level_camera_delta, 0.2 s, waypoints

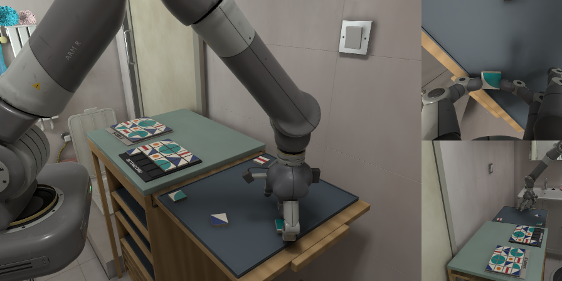R 161 488 591, 1 100 3, 7 -3 100, 32, tips 0 -30 158, 30 117 163, 0 25 160, -30 116 165. Base. Camera 1341, -1 41 91, 100 3 0

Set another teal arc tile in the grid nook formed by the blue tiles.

R489471510500503500485t500502499i500497503m500498499r500503498 B500500500
